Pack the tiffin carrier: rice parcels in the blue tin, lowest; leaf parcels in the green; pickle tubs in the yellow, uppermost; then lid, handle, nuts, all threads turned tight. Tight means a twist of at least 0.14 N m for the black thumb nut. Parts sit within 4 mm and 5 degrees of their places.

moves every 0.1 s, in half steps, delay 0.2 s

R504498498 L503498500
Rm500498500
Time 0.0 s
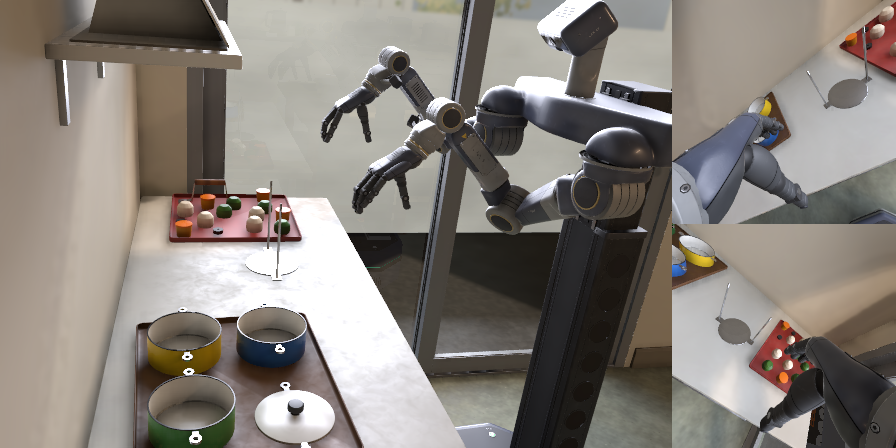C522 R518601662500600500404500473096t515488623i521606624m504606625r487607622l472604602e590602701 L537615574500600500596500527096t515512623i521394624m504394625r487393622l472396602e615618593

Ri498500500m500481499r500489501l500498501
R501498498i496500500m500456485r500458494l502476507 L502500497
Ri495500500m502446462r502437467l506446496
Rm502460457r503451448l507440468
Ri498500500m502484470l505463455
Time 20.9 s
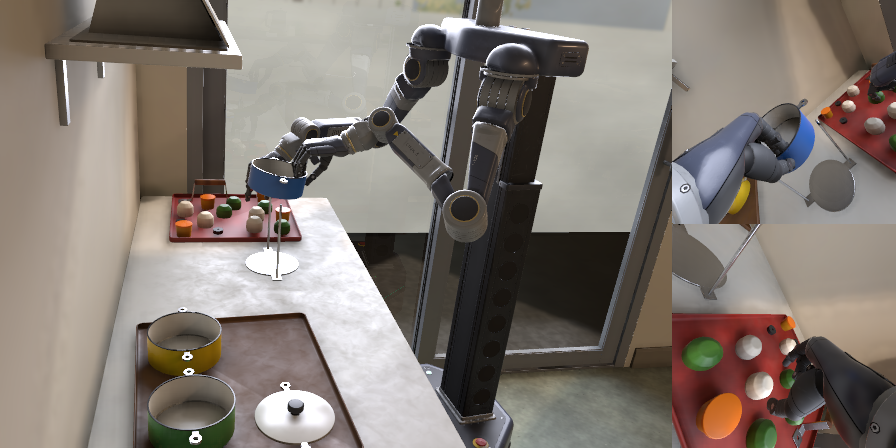C522 R457655681475596509429488431036t515511624i515582625m506544575r490540566l479539559e546614747 L492618615463593500593537500001t515465625i521449626m504448624r487449622l473439610e582613561

L503508500
hold
hold
hold
hold
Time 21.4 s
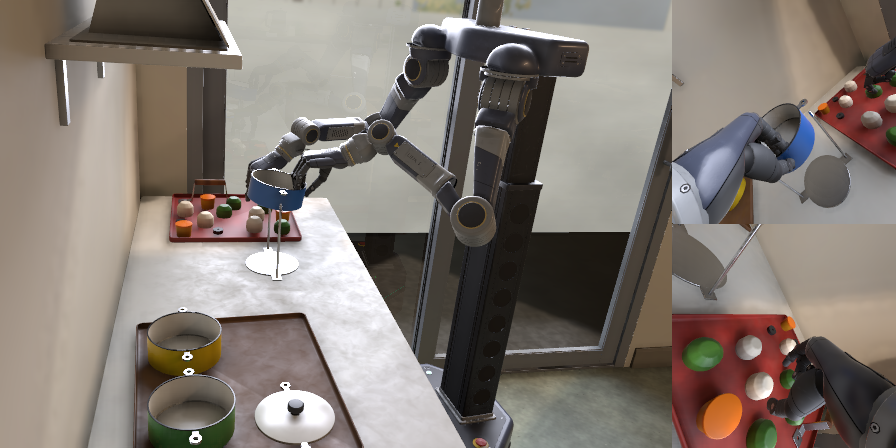C522 R457655681475596509429488431036t515511624i515582625m506544575r490540566l479539559e546614747 L492624615463593500593537500001t515465625i521449626m504448624r487449622l473439609e587616563

hold
hold
L501498498
L502498497
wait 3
L502500501501500498500
L502500501501500496500
L500500500501500493500
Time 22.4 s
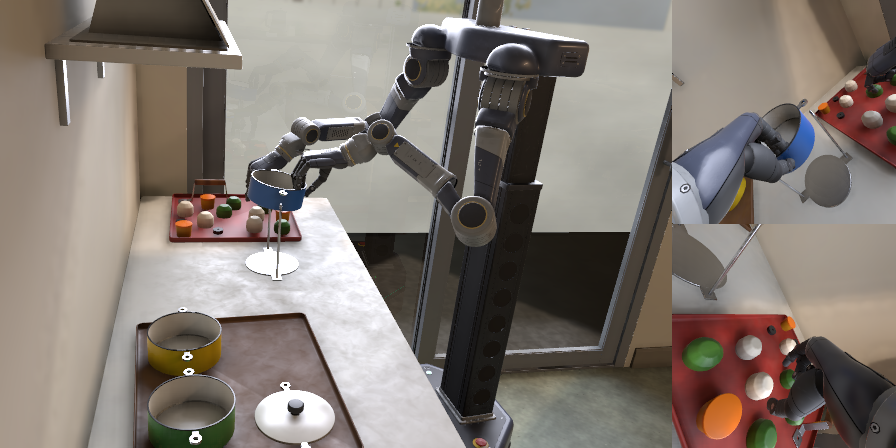C522 R457655681475596509429488431036t515511624i515582625m506544575r490540566l479539559e546614747 L492624614463593500593537500001t515465625i521449626m504448624r487449622l473439609e587616562

L500502500502498494500
L500502500501498496500
L500500500499498494500
L500500500501500493500
L502502501502500494500
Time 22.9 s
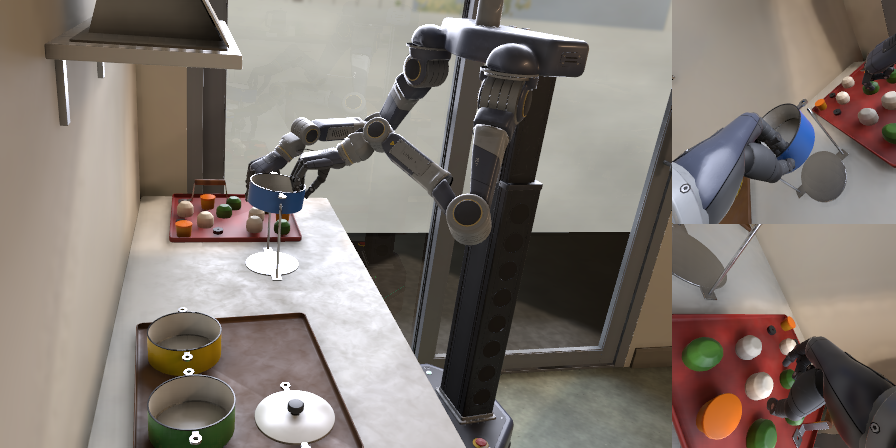C522 R457655681475596509429488431036t515511624i515582625m506544575r490540566l479539559e546614747 L491625615469595501595531501001t515465625i521449626m504448624r487449622l473439609e584615562

L500502500502498494500
L500502500501498493500
hold
L503500500501500498500
L503500500
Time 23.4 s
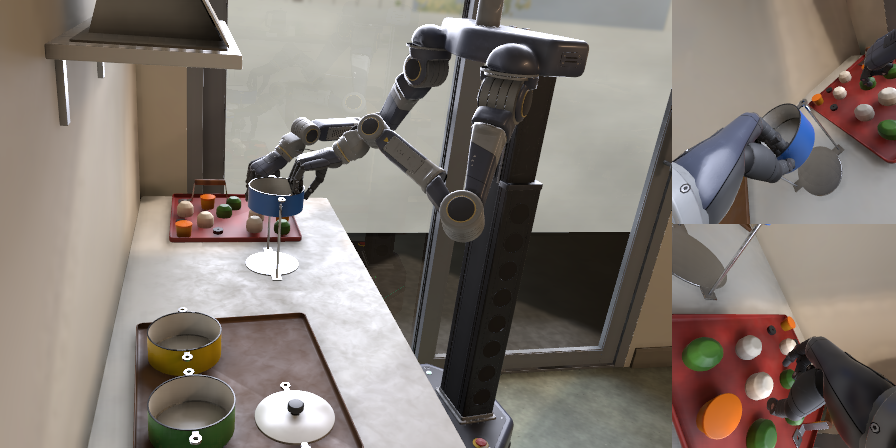C522 R457655681475596509429488431036t515511624i515582625m506544575r490540566l479539559e546614747 L491626615476597501597524502001t515465625i521449626m504448624r487449622l473439609e580613562

hold
L503496500499500502500
Lt500484495l500502499
L503498500
hold
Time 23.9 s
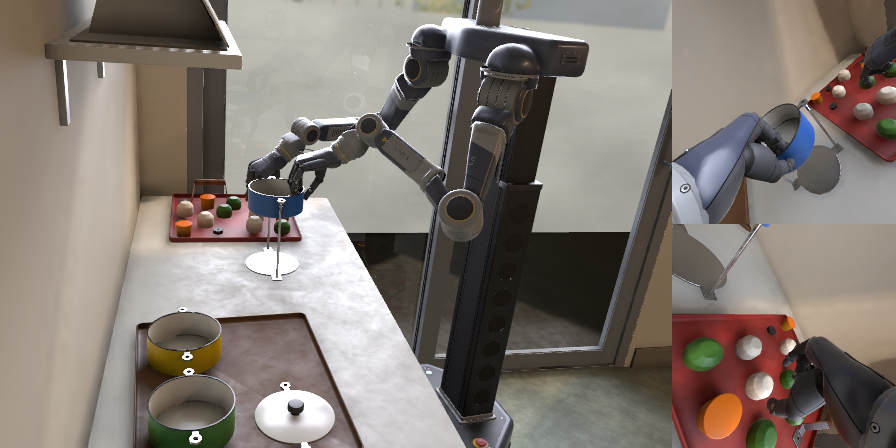C522 R457655681475596509429488431036t515511624i515582625m506544575r490540566l479539559e546614747 L491626615477597502597523502001t515465625i521449626m504448624r487449622l473439609e579613562

hold
L502500501500500500500
hold
L500502500
L501504498
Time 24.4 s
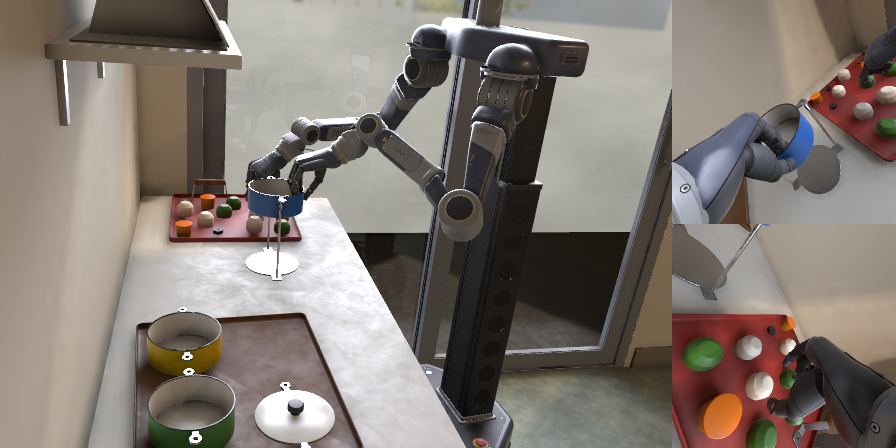C522 R457655681475596509429488431036t515511624i515582625m506544575r490540566l479539559e546614747 L491627615477597502597523502001t515464625i521448626m504448624r487449622l473440609e579613562

hold
L504500498
L506498499
L506498502
L503498502
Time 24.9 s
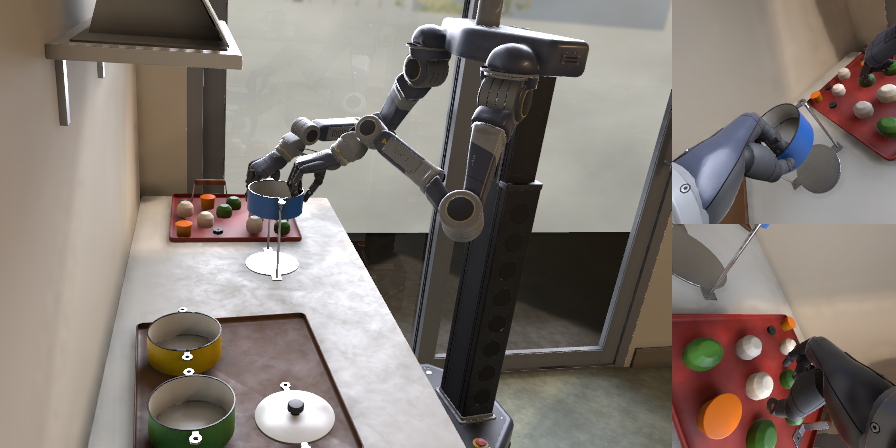C522 R457655681475596509429488431036t515511624i515582625m506544575r490540566l479539559e546614747 L491628615477597501597522502001t515464625i521448626m504448624r487449622l473440609e580613562

hold
L500498500
hold
L502502501
L503506500e499496494
